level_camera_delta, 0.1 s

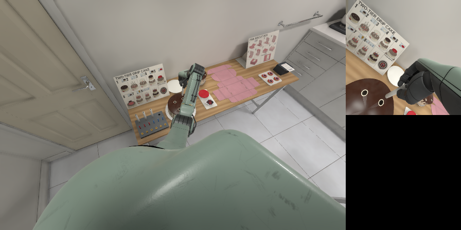R 81 721 685, 5 100 2, -41 0 91, 8, tips 20 41 149, 30 66 150, 8 68 149, -14 50 73. Base. Head -44 60. Camera 1751, 0 87 50, 100 0 0

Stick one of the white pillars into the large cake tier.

R503509487500500500492t499503498i500498499m500498499r500500500
